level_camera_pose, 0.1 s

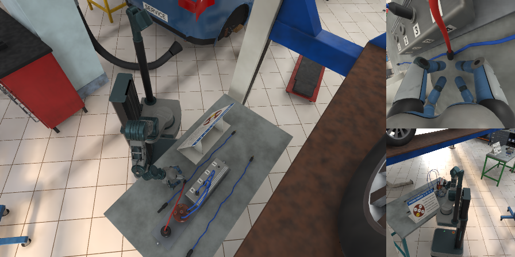R -31 1327 434, 60 78 17, -79 54 28, 37, tips 0 -28 157, 28 0 158, 0 28 157, -28 0 157. Base. Camera 1363, 4 86 52, 100 -4 0
R492832358560578517421554528037t500500500i500500500m500500500r500500500 B500500500

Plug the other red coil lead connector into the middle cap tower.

R494833357558580518419552526037r501500500
